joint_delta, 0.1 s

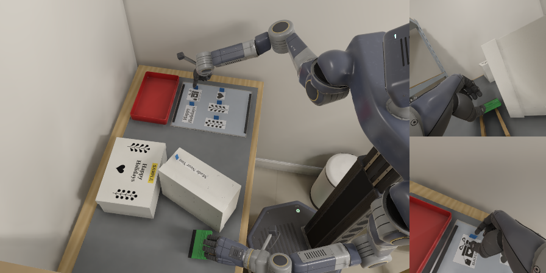R joints 81 78 -108 66 55 -68 123, 405 -643 62, 29 5 -96, -46 -87 -19, 8, tips 15 30 125, 15 63 125, 7 44 74, -10 40 66, -22 38 59. L joints -12 -7 13 99 61 -40 -50, 485 73 81, 39 -46 -80, -77 31 -56, 20, tips 15 -29 125, 21 -64 126, 4 -65 125, -12 -65 122, -28 -67 109. Torso joints 674. Base. Camera 587 379 1209, -12 -53 -84, -98 21 1

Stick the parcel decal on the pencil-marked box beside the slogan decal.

R497490503469495506499501t500499500i500500500m500500499r500500500l500500500 L500500500500501500499500t500500500i500500499m500500500r500500500l500500500 B500500500
